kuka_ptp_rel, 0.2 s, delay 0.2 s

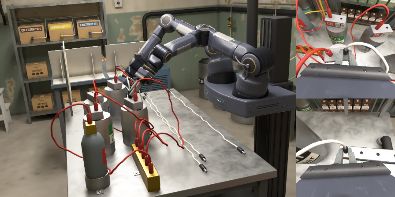R joints 42 51 15 83 49 8 -101, 630 -416 882, 69 13 -71, 18 -98 -1, 15. L joints -69 92 -93 100 -80 -44 142, 608 71 1027, 70 7 -71, 9 -100 0, 15. Torso joints 580. Base. Camera 851 1438 1447, -21 -93 -31, -97 25 -7

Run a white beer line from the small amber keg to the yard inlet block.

R: PTP_REL {A1 -0.12, A2 0.08, A3 -0.14, A4 -0.13, A5 0.03, A6 0.06, A7 0.04}
R: GRIP(30.4)
L: PTP_REL {A1 0.10, A2 0.02, A3 0.04, A4 -0.13, A5 -0.02, A6 0.02, A7 0.05}
L: GRIP(30.3)
